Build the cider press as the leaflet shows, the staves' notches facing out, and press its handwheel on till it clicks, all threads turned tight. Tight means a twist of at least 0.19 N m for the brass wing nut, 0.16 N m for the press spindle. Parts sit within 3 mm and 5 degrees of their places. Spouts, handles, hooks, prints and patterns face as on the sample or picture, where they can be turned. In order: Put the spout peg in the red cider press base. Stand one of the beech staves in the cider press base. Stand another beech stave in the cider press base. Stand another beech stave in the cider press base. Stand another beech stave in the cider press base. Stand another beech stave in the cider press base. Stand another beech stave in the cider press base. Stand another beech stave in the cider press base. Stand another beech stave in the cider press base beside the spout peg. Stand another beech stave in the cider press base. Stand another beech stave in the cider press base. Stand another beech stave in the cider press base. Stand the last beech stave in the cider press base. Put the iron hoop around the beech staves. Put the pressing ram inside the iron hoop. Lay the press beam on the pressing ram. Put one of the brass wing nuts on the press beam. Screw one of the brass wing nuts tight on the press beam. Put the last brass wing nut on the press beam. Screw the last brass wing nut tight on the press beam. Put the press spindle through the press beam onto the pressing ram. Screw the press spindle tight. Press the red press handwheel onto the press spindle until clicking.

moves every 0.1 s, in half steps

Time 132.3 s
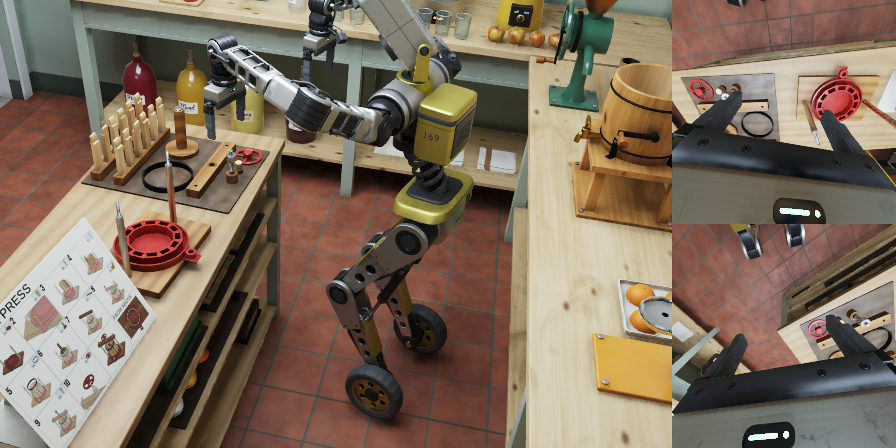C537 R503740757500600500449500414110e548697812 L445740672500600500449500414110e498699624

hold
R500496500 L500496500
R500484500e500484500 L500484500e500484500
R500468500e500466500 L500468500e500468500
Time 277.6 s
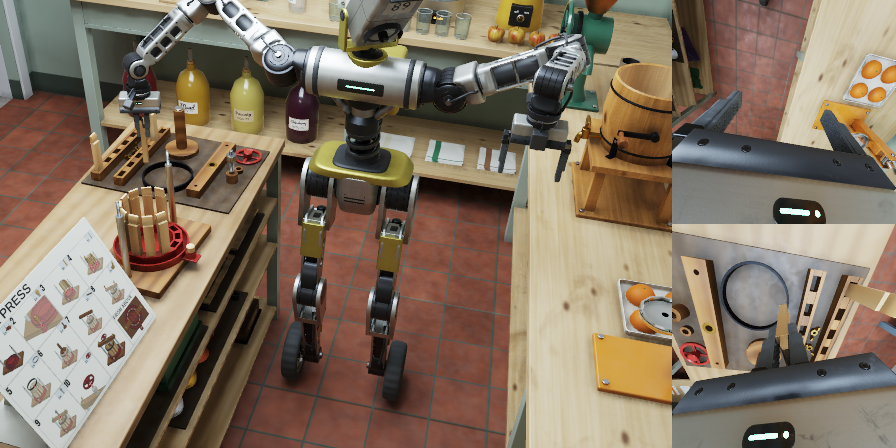C537 R379780723500600500401500486013e429682751 L619713590500600500598500479110e648671655

R562508412499474499500
R559508418500476500500
R552508428500480500500
R538508448499486499500
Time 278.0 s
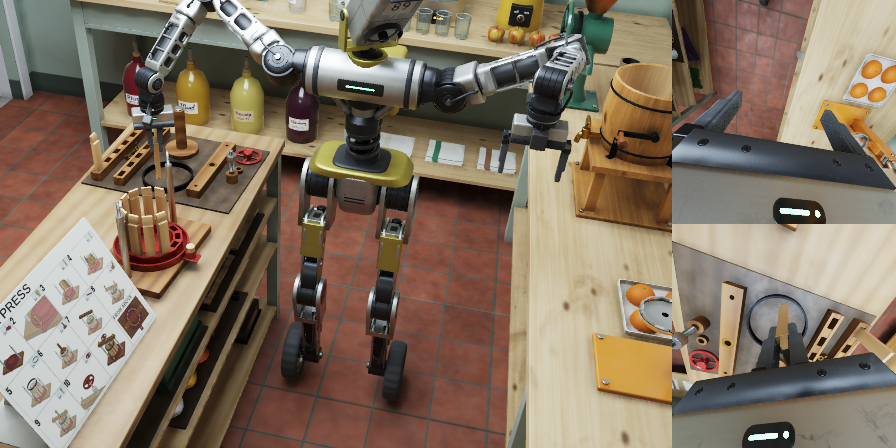C537 R391782706500600500404500470013e427678746 L619713590500600500598500479110e648671655

R524506467499492499500
R511502486500496500500
hold
hold
hold
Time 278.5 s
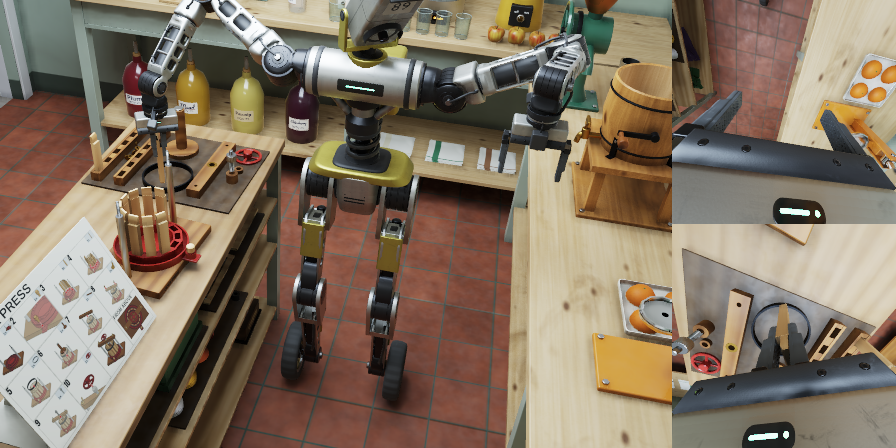C537 R393782703500600500405500468013e426678745 L619713590500600500598500479110e648671655

hold
R500500500 B502500500
B510500500
B524500501
B539500502
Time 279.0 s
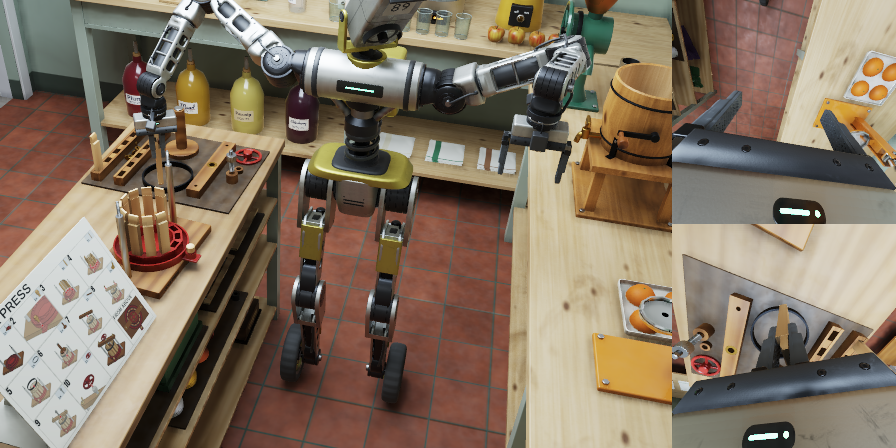C537 R392782700500600500405500468013e425678741 L619713586500600500598500479110e647671651

B550500502
B553500502
B549500502
B539500502
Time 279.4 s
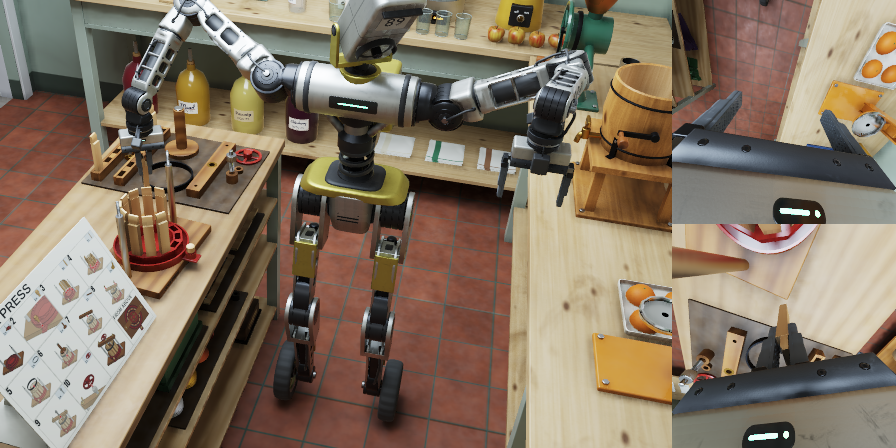C537 R388782679500600500406500467013e420678719 L615714567500600500598500479110e642671630

B523500501
hold
hold
hold
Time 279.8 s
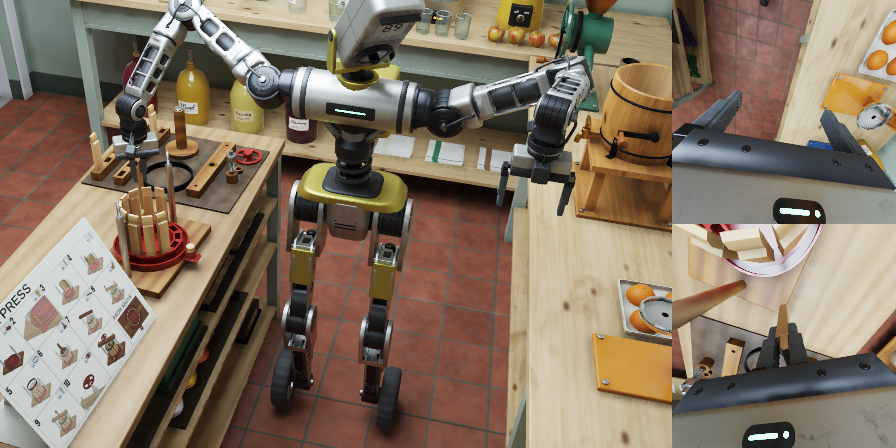C537 R386782670500600501406500467013e418678713 L613714559500600500598500479110e641671624

hold
hold
hold
hold
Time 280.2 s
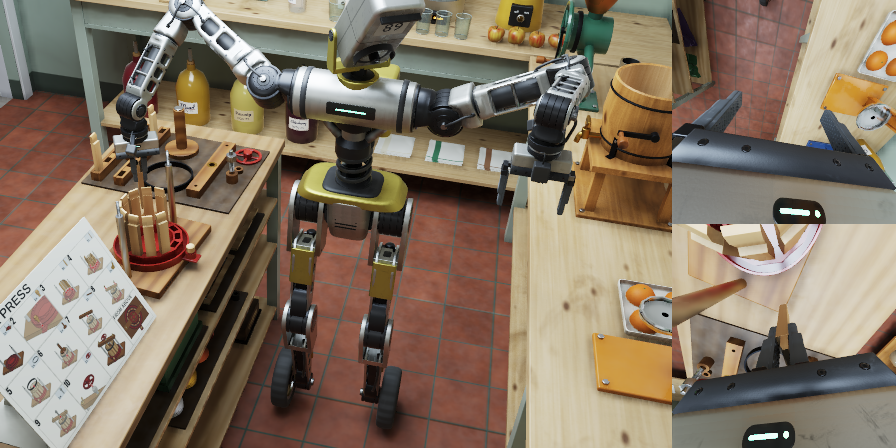C537 R386782671500600500406500467013e419678713 L614713559500600500598500479110e641671625

R500486500500498500500
R501466499500496500500
R504438496500490500500
R508414492500486500500
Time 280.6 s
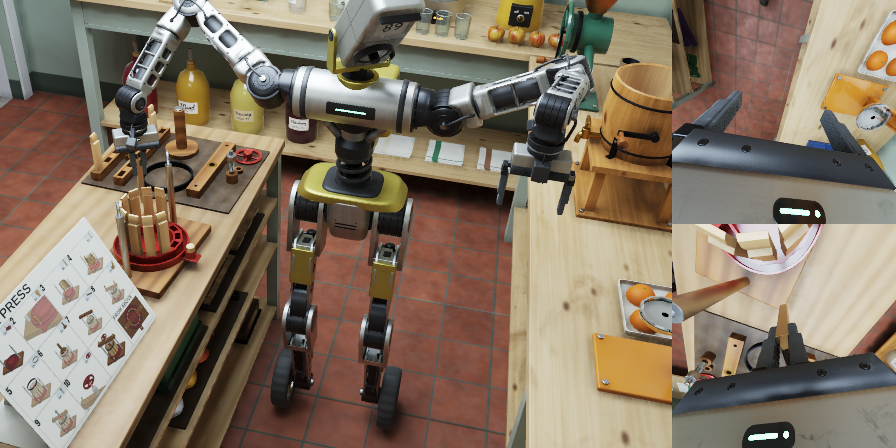C537 R386775671500600500407500463013e422675715 L614713559500600500598500479110e641671625

R516402484500484500500
R524398476500482500500
R534402463499480499500e533484516
R544412453500480497500e514512523
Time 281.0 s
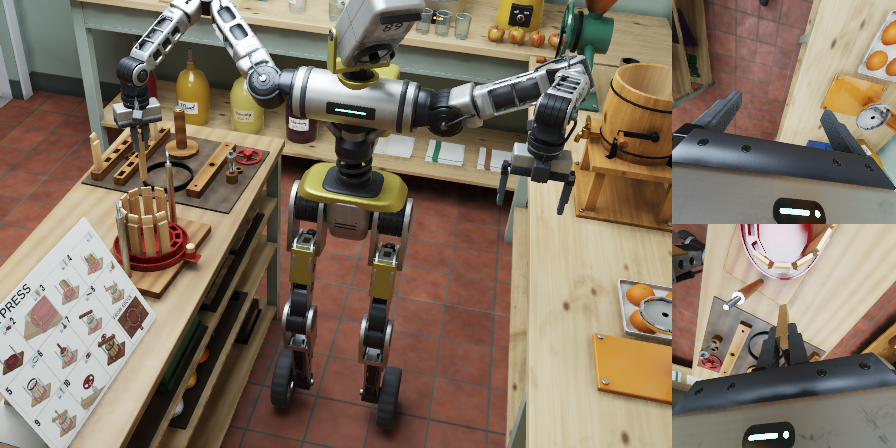C537 R390756667499600500412499453013e431670719 L614713559500600500598500479110e641671625

R555430442500482497500e490538521
R564448434500482500500e469550508
R569474428500482500500e456538484
R566502428500482500500e452520466
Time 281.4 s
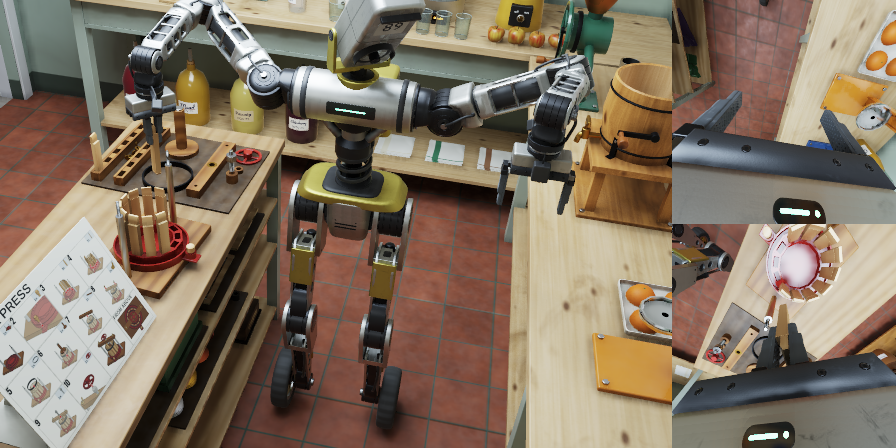C537 R404742652499600500420500440013e426677720 L614713560500600500598500479110e641671625

R548536449499484499500
R525562472499488499500
R510586490499494499500e477502475
R501602499e476502470
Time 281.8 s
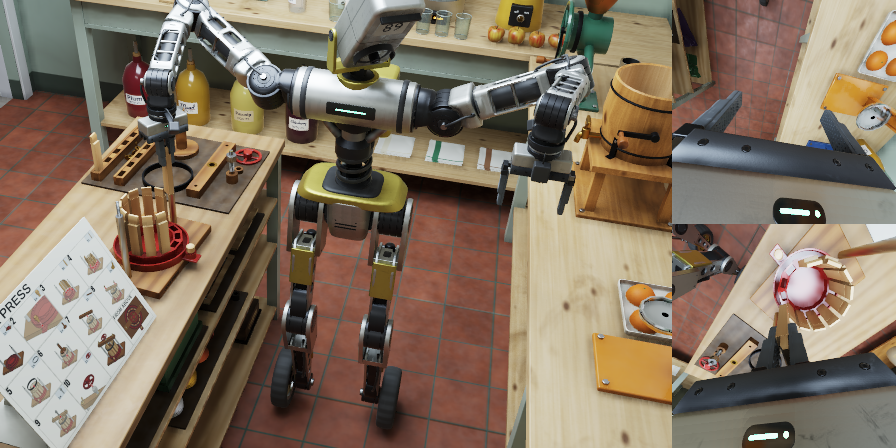C537 R411754645500600500426500433013e418679713 L614713560500600500598500479110e641671625

R500604500
R500594500
R500570500
R500542500
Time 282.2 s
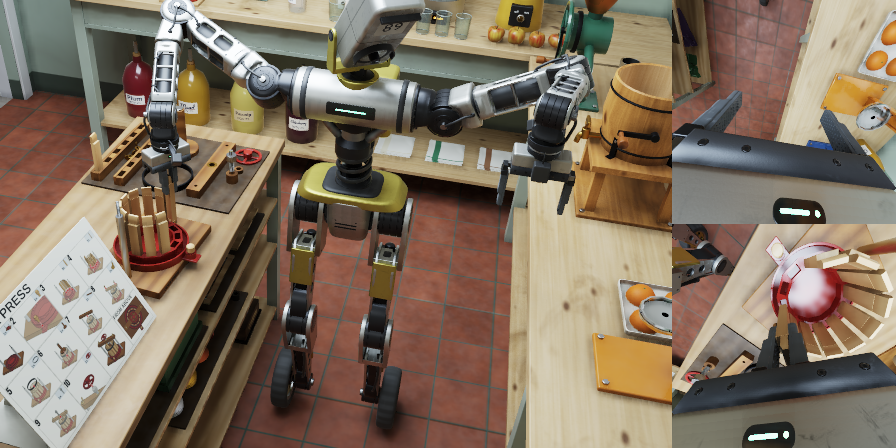C537 R411774645500600500426500433013e412682707 L613713559500600500598500479110e641671625

R500518500
hold
hold
R500500500
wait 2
R500500503
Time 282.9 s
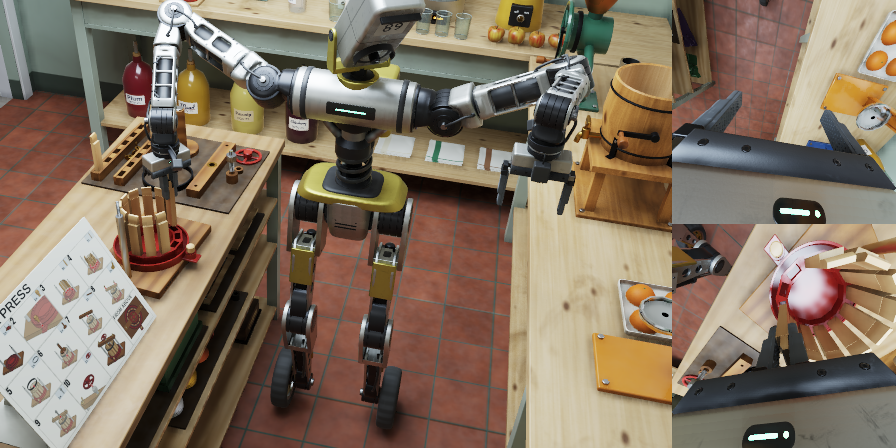C537 R411776644500600500426500433013e411683706 L614713559500600500598500479110e641671625

hold
hold
hold
R501510499501498499500
R503520497
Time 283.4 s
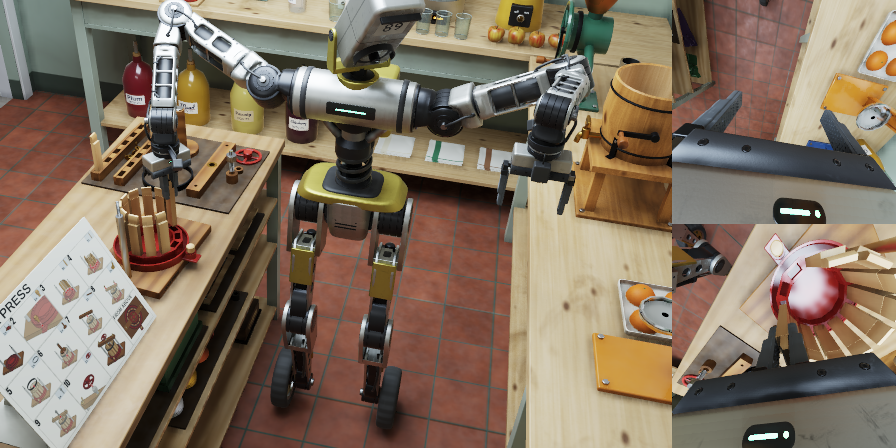C537 R411777645500600500426500432013e411683705 L614713560500600500598500479110e641671625

R503532497
R499538499
R500538500
R500530500
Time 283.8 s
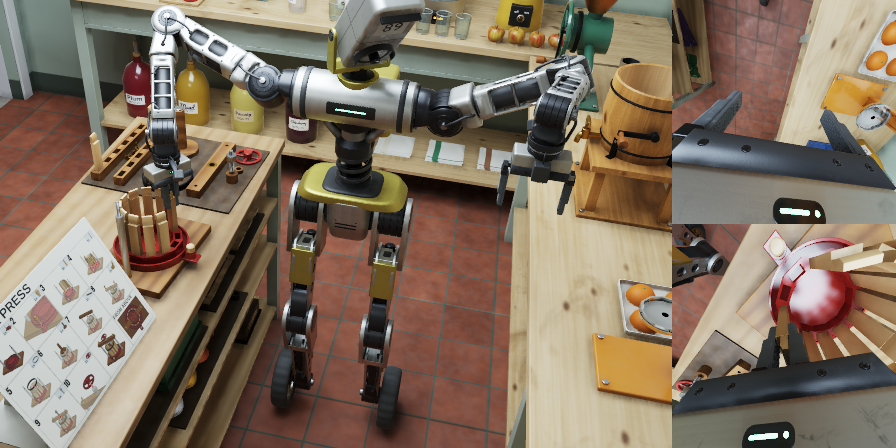C537 R412785644501600500427501432013e408686702 L614713559500600500598500479110e641671625

R500518500
hold
hold
hold
R500502500500500500515
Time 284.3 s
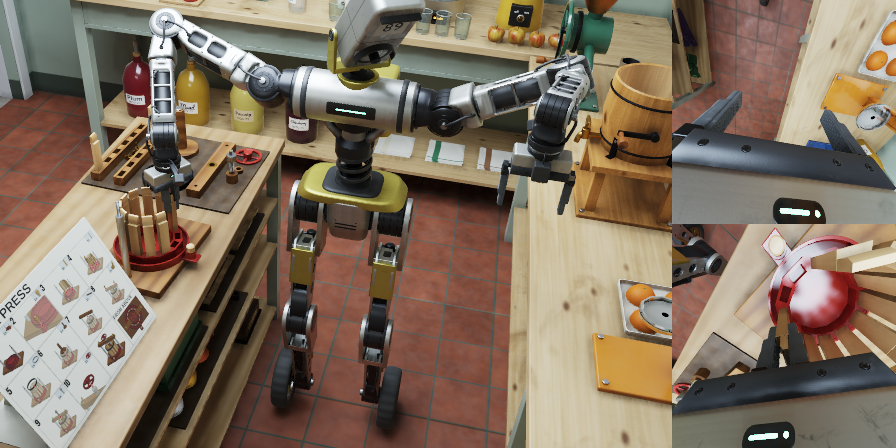C537 R412787644500600500427501432013e407687701 L614713560500600500598500479110e641671625

hold
hold
R500500500
R500492500
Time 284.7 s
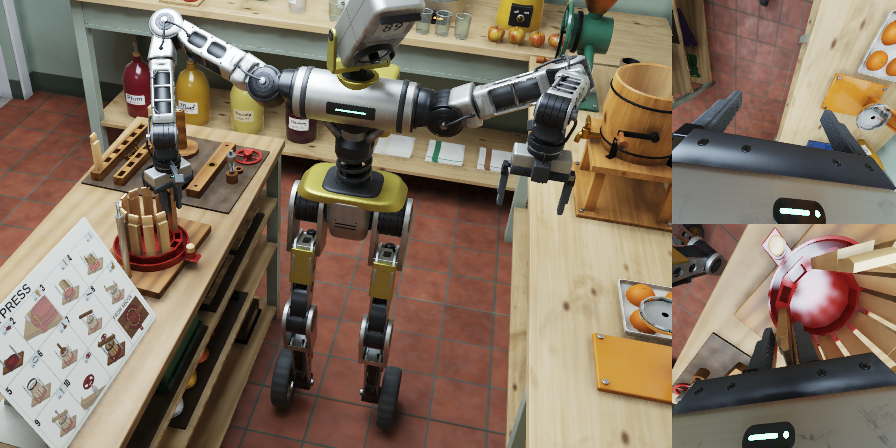C537 R412787644500600500427501432028e407687701 L614713559500600500598500479110e641671625

R500480500
R500460500
R500444500
R497438500500494500500
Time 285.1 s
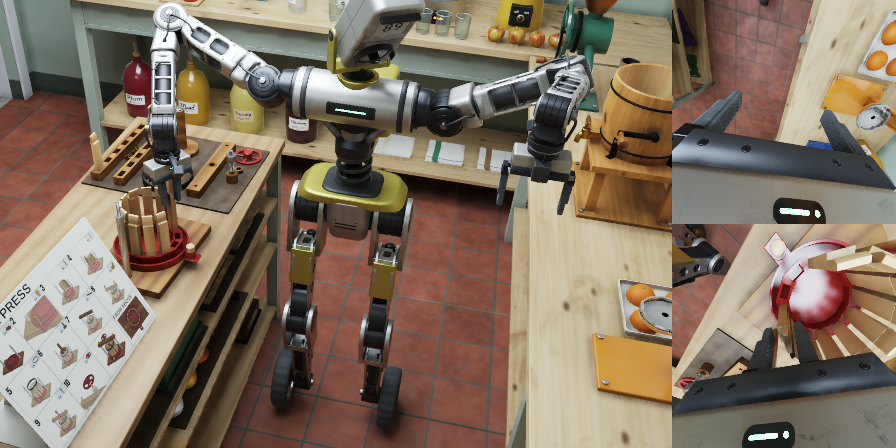C537 R412779644500600500427500432028e410684704 L614713559500600500598500479110e641671625

R489444503501484499500e521486527
R473452510501476499500
R453456518500468500500
R441462525500462500500
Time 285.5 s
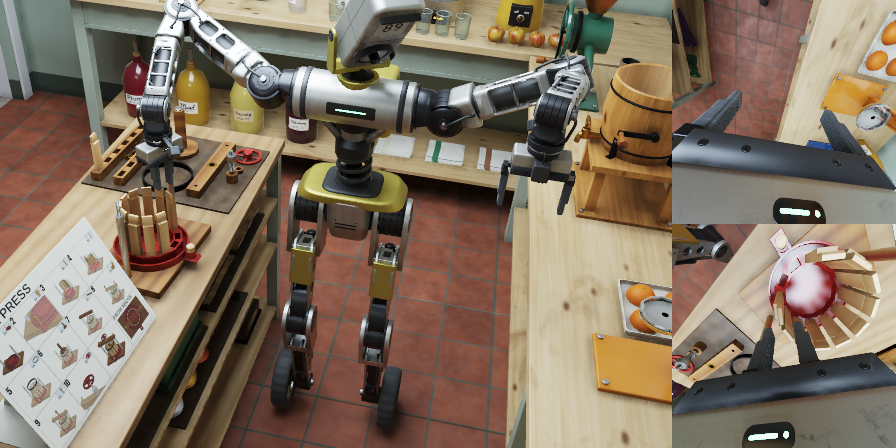C537 R406768647501600501439501421028e415680710 L614713559500600500598500479110e641671625

R438472531500462500500
R438482534500462500500
R438488537500460500500
R439492538500460500500
